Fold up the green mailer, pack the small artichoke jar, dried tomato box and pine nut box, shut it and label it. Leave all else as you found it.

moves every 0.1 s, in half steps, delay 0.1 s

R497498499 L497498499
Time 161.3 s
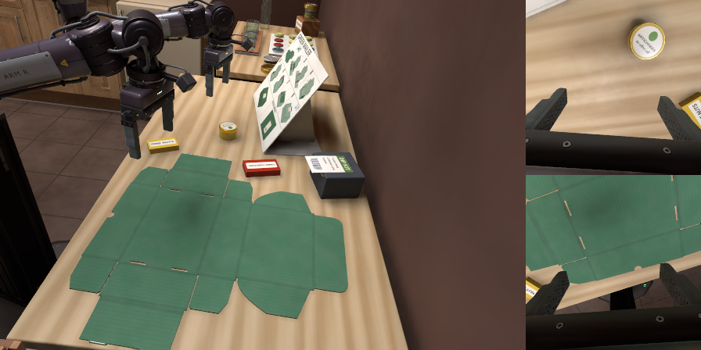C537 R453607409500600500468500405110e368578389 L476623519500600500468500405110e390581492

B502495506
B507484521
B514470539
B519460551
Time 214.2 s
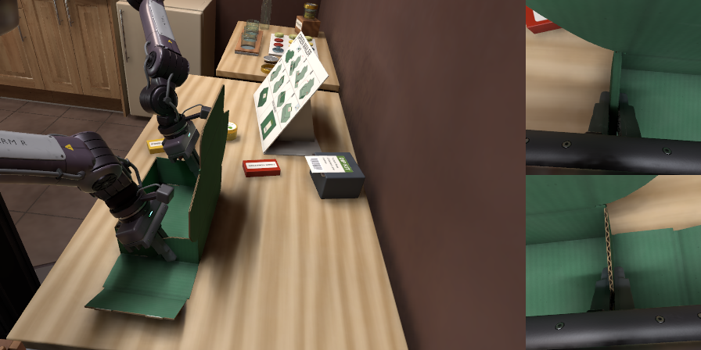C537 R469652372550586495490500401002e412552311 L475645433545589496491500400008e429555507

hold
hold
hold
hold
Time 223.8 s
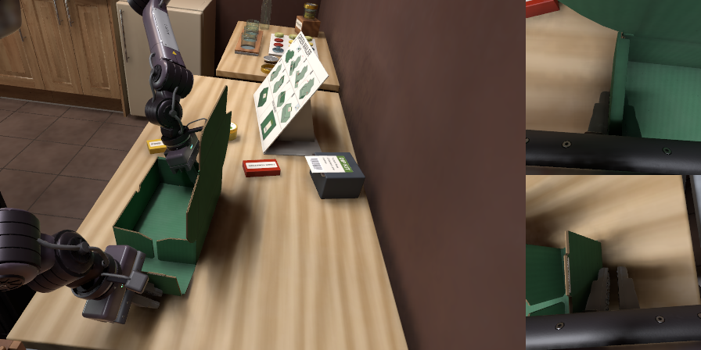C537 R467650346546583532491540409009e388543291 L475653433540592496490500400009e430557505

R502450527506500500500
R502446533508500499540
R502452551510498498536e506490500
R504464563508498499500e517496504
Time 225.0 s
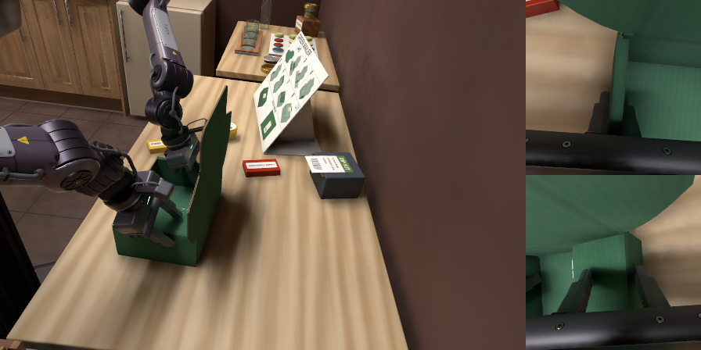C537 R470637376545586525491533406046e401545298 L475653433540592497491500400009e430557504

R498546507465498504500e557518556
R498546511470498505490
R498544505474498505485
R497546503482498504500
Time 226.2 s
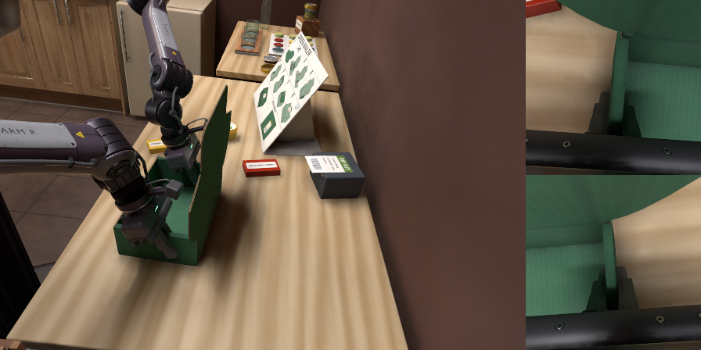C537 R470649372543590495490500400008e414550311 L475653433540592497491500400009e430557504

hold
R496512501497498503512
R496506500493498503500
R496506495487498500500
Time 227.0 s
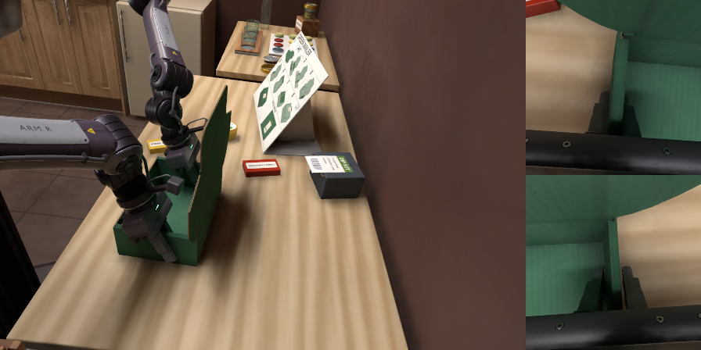C537 R470650371544589485491488401021e416552315 L475653433540592496491500400009e430557505

R498528488e509506518
R498532490496500501500
R498540490496500501500
R500542489
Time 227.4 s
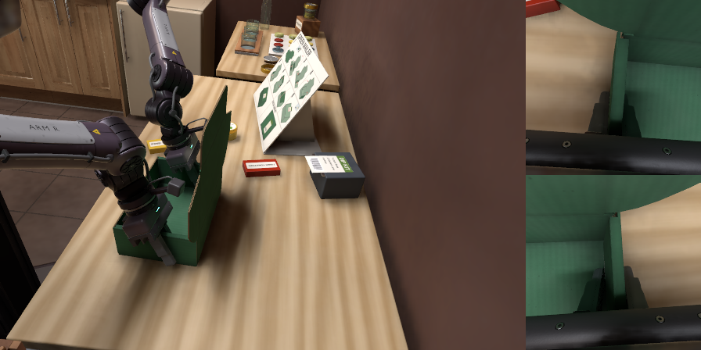C537 R469652371543588482491484402022e417553318 L475653433540592496490500400009e431557504

R500544487497500499500
R500542487497500497500
R504502499500500500500 L504502499500500500500
hold
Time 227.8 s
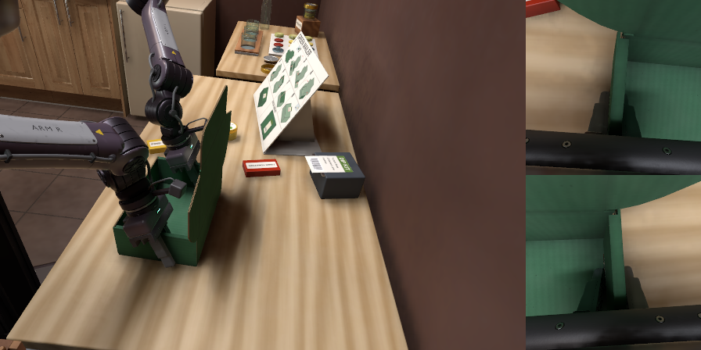C537 R469653371541589481491483402021e417554319 L475653433540592496490500400009e431557504

hold
hold
hold
R498506505517500494509 L497500499499500496521
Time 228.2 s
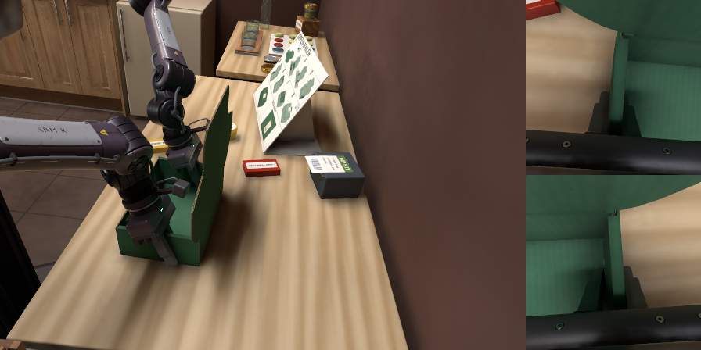C537 R470652371541589482491484402021e417554319 L476653433539592496491500400009e430557505

R497504510533500492500e476478453 L497498499500500494500
R497502503524500495500 L497494499
R496498495 L499488498500502494500
R499476496 L502466499
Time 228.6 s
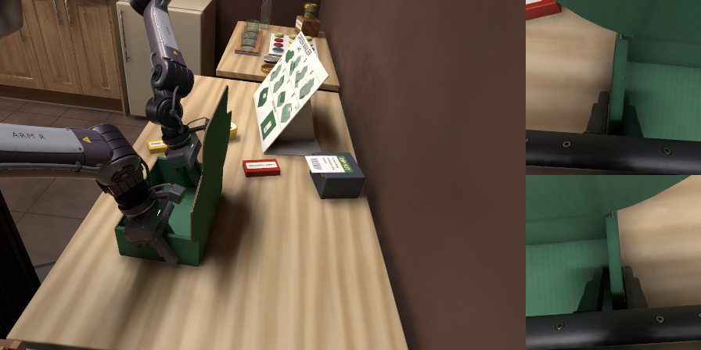C537 R470652372542590495490499400028e414551313 L476652433541591496491500400019e430557505

R499446498 L499438498499500496505
R496414500501498497500e496466478 L492408501500502500500e506470515
R487400499500490500505e497456474 L479394508504510500509e508462516
R454422491496460508500 L443424525513528506500e498466529
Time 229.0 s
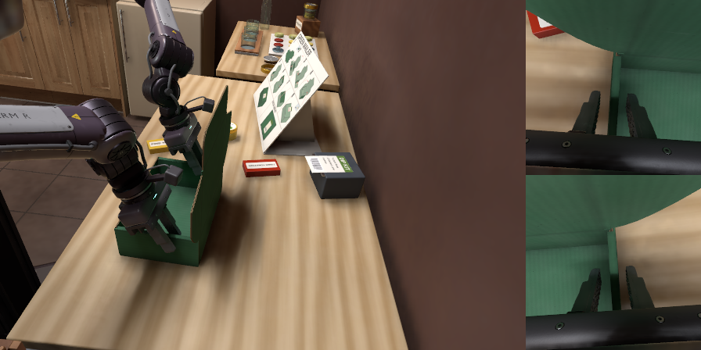C537 R470638372544590497492500400035e413547309 L475636433542591495488500401038e430553508

R418456481492430514505 L410466546522548513513e486470542
R408478470492412514500 L422488576525566516500
R414490459494404513504 L456498600524578519509
R438494442497402510500 L503502610520574518500
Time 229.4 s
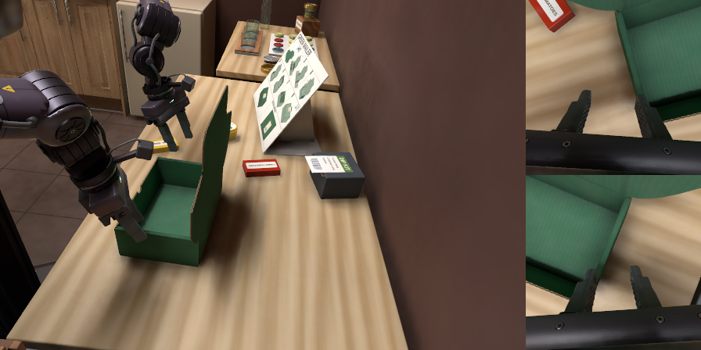C537 R453629367532594513546497411044e403536296 L460629446531595495449512415060e426544519

R464492426500404506504 L543502610514566516509
R487488413505408502500 L561502607512562515500
R498488409507416502500 L562502605512560515509
R501488427506436500500e492480495 L561500605512560515500e508480499
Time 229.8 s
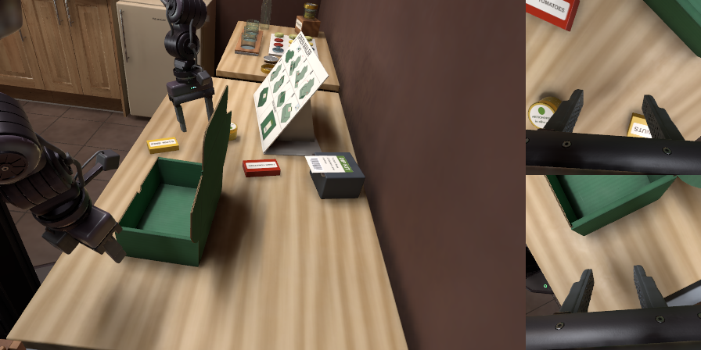C537 R447626350513594531593500463048e386529287 L469629470516598493413511452078e416536530

R499490451504456499500 L559500606511560513507e520480490
R497494475502476499500 L555498601511556511500
R496498495500492500503 L549498591509550512503
R496500501 L535500566507538508500
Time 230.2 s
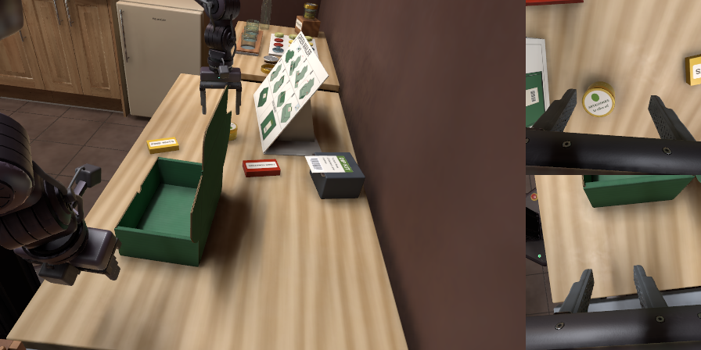C537 R447625340503593536600500491048e384525286 L483629493504600497400503494090e419532529

L522500543506524504500
L510498520504512500500
L501498504502504499500
hold
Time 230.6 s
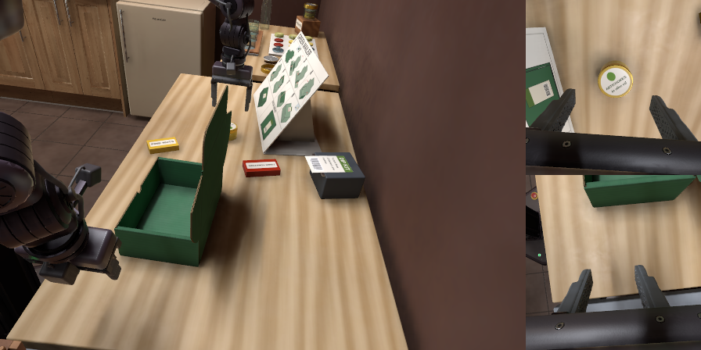C537 R447625340503593536600500491051e384525286 L487629501500600499400500510090e423531526

hold
hold
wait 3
R495500498 L496498501
hold
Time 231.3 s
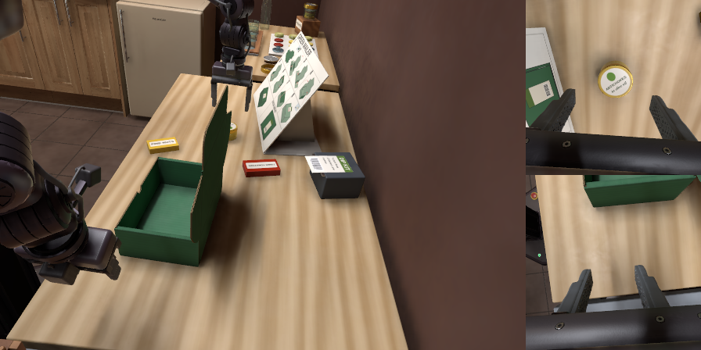C537 R447625340503593536600500491051e384525286 L487629501500600500400500510090e424531526

hold
L497498499
hold
L497502499
L494528500
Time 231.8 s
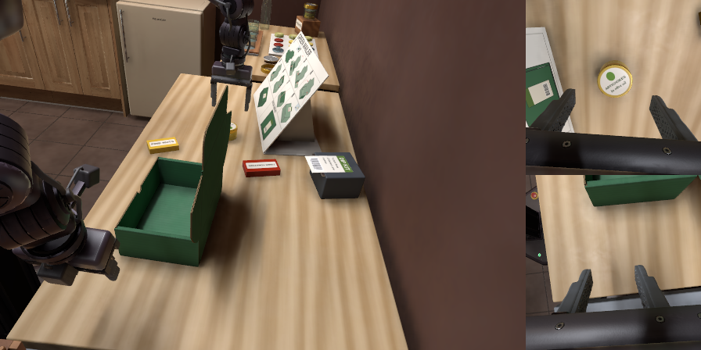C537 R446625340503593536600500491051e384525286 L487629501500600500400500510090e423531526

L490556502
L492572501
L494578500500500500482
L496572501
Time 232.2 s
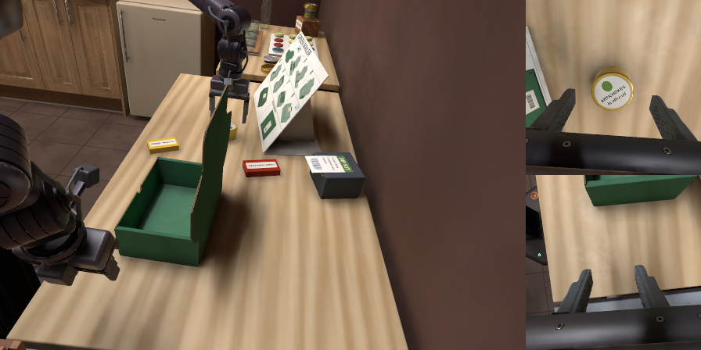C537 R446625340504593536600500491051e384525286 L486642501500600500400500510090e425536524

L498558501
L497532499
L496510500
hold
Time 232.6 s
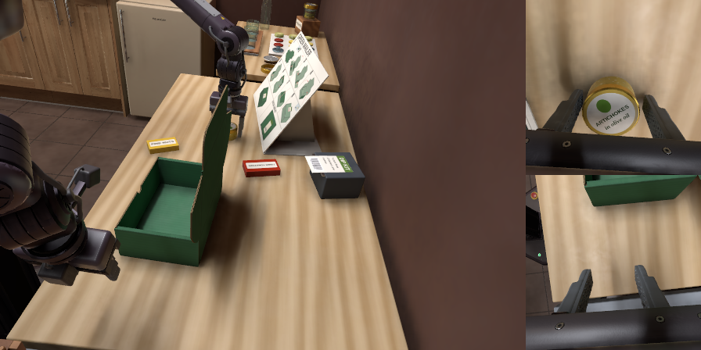C537 R447625340503593536600500491051e384525286 L486653501500600500400500510072e427542519

hold
L497498499500500500486
hold
hold
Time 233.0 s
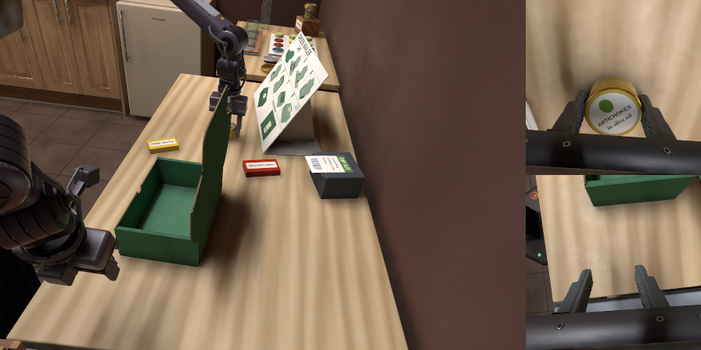C537 R446625340504593536600500491051e384525286 L486653501500600500400500510059e427542519

L498498501
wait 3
L497470499
L497436499
L499404498e489456523
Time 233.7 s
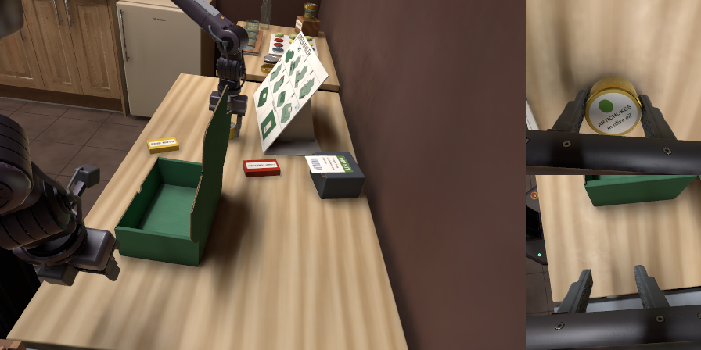C537 R446625340503593536600500491051e384525286 L486651501499600500400499510059e426541520

L492390495e486450526
L472408464
L447442432
L432472410
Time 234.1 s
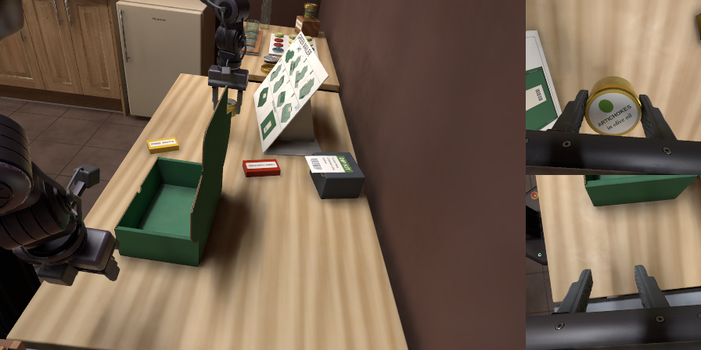C537 R446625340503593536600500491051e384526286 L483630498500600500400500510059e422531527

L427492401
L426500398
L429498396
L436498391e536514465
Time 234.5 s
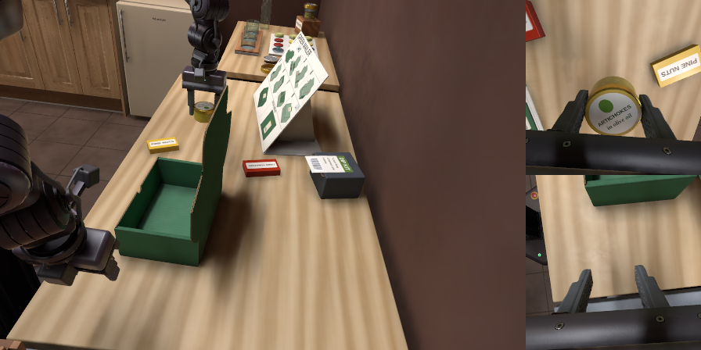C537 R446625340503593536600500491051e384526286 L468627477500600500400500510059e421532527

L447498385e554508446
L460498381e569496427
L471498381e574484413
L476498379e571484399
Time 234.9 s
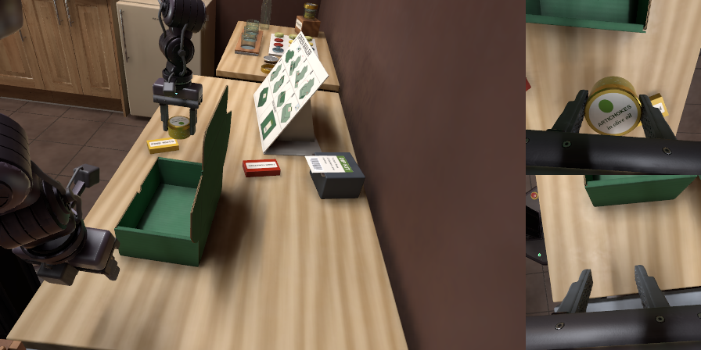C537 R446625340504593536600500491051e384525286 L457627452500600500400500510059e432534516

L478498378e561492390
L483498378e552486382
L495498382e539492381
L529498393e525502388
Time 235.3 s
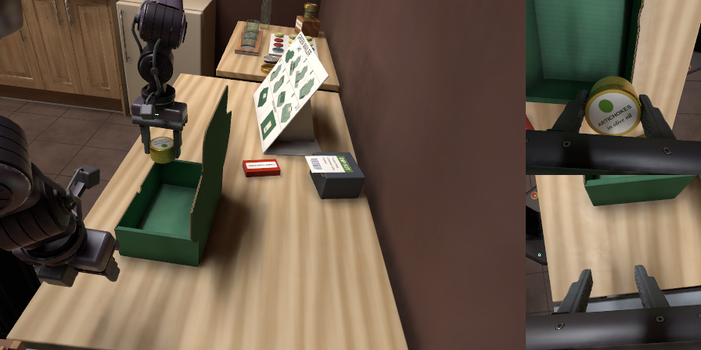C537 R446625340503593536600500491051e384525286 L452627424499600500400499510059e446531492

L556502409
L559528440
L544560469
L524578491
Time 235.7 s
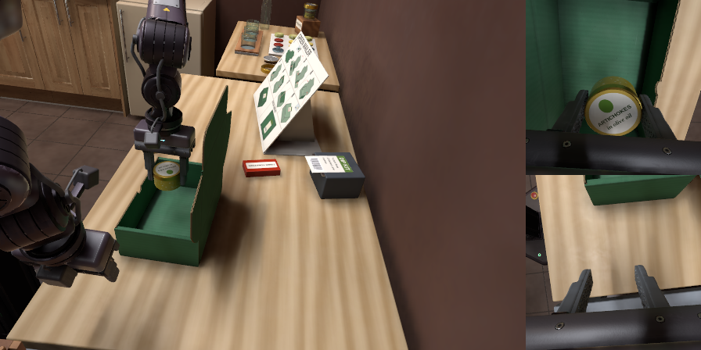C537 R446625340503593536600500490051e384525286 L462630404499600500400499510059e449532471

L506582500
L498576505
L496564506
L498536505
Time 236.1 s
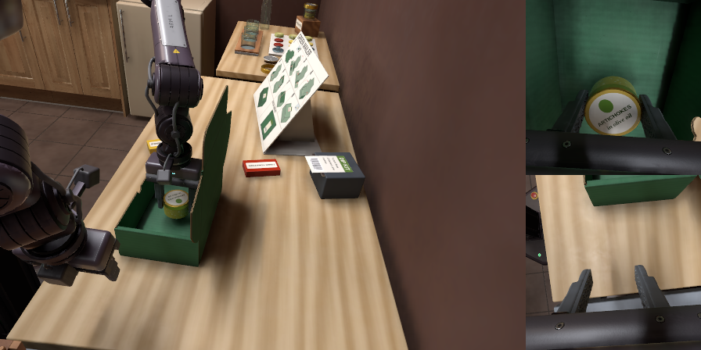C537 R446625340503593536600500491051e384525286 L465647402499600500400499510059e447542464

L499510503499500498513
hold
R497498503
hold
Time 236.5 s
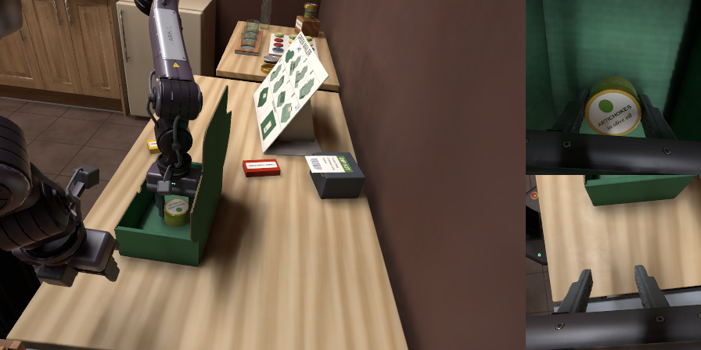C537 R446625340504593536600500491051e384525286 L465652402500600500400500510059e446545463

hold
hold
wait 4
L497498503
hold
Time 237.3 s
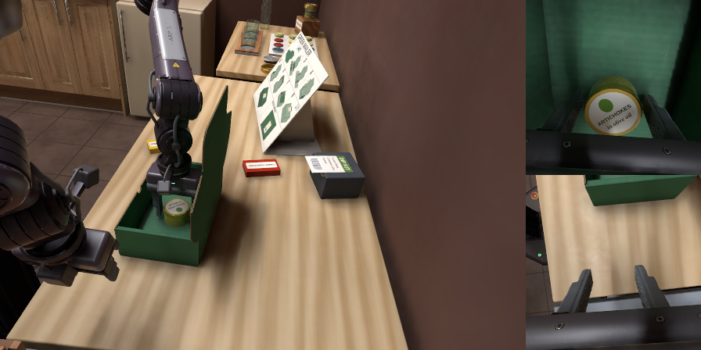C537 R446625340503593536600500491051e384525286 L465652402500600500400500510072e446545463

hold
hold
L497470503
L497440503
L500412504
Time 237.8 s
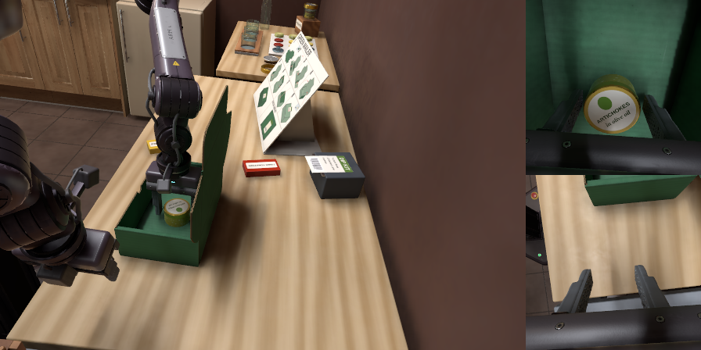C537 R446625340503593536600500491051e384525286 L465650402500600500400500510072e446543464

L497400514500502500500
L494420551500510500500
L489454590501520502500
L487480614501526502500
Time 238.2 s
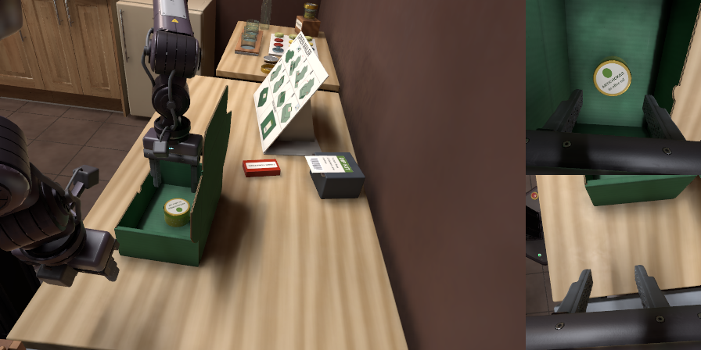C537 R446625340504593536600500491051e384525286 L465631407501600500401501513072e449534474

L485494621500526500500e479478599
L485500621500526500500e472476596
L484500619500528500500
L484500619500528500500
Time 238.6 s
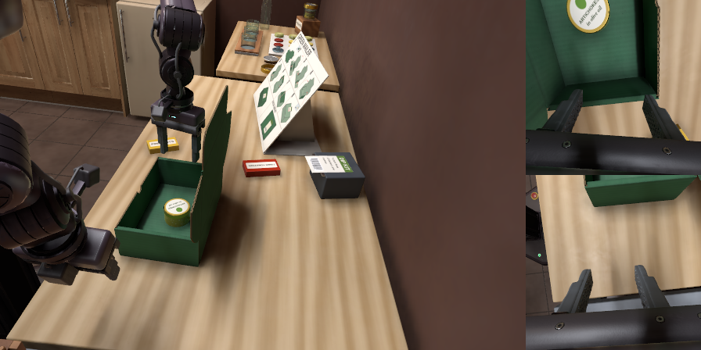C537 R446625340504593536600500491051e384525286 L462629433500600500405500533072e444528498

L484498619501526502500
L485498621501526502500
L487500620500526500500e434482576
L489502619500528500500e431482568
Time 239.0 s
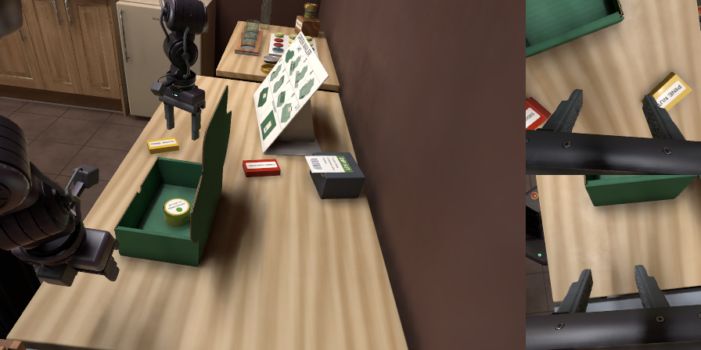C537 R446625340504593536600500491051e384525286 L459628459500600500414500552072e431525519

L499498611500530500500
L535498583500536500500
L575500547500540500500
L601500503502536499500
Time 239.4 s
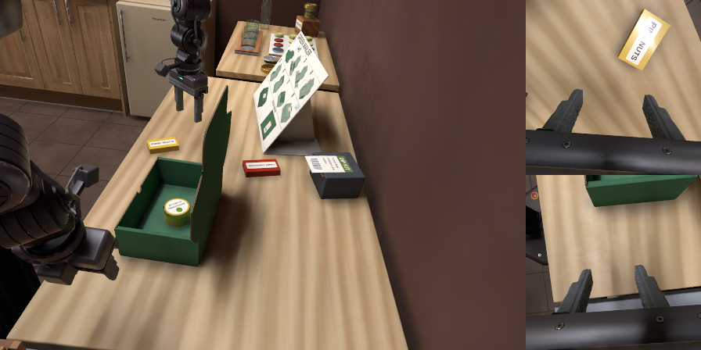C537 R446625340504593536600500491051e384526286 L461629483500600499429500570072e419522530

L611498471502530499500e580496428
L612498458502528499500
L610496457502526499500
L605496456500526500500
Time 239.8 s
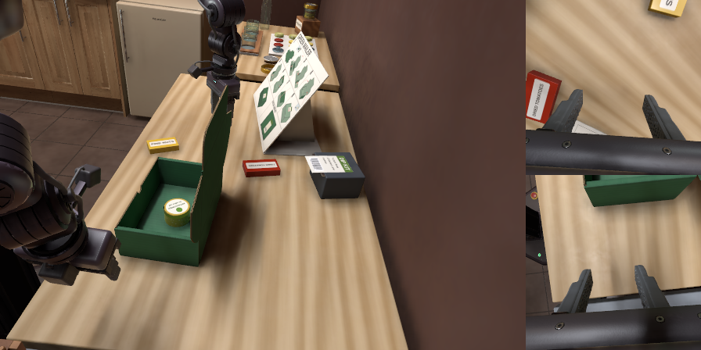C537 R447625340503593536600500491051e384525286 L486629479499600500449500586072e433521517

L602498453499528498500
L586500438499528498500
L566504424499526498500
L533526441501518497500
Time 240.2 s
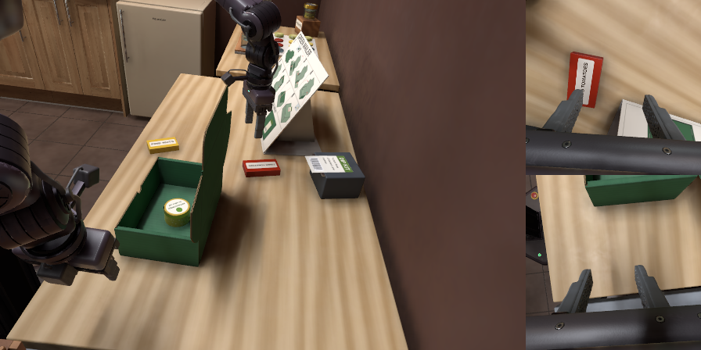C537 R446625340503593536600500491051e384525286 L508629468499600500468500595072e446525493

L510542469501508497500
L497532493
hold
hold
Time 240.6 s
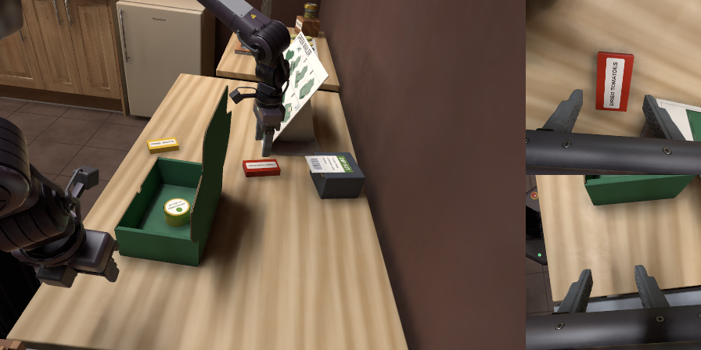C537 R446625340503593536600500491051e384525285 L513636458499600500477500597072e449531479

hold
L482518498
L471538496
L463556497
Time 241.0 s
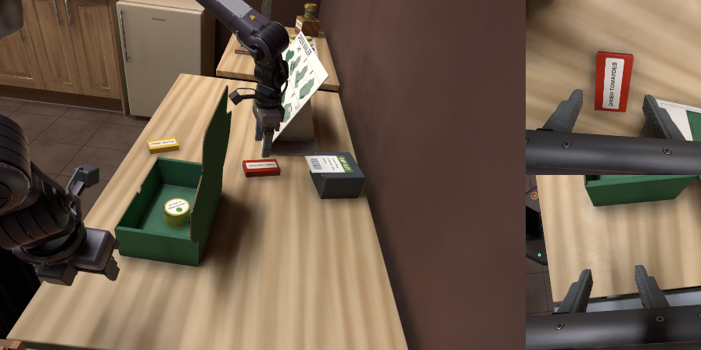C537 R446625340504593536600500491051e384525286 L512637458500600500476500597072e448532480

L466562495500500500496
L476560498
L489550500
L496528501
